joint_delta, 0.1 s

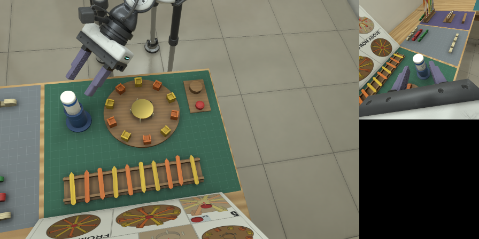R joints -45 102 94 141 133 38 -61, 607 -289 140, 39 -72 -57, -88 -48 0, 50. Torso joints 568. Camera 980 -266 694, -36 25 -90, 35 93 12

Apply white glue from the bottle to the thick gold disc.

R521485513483515507499500
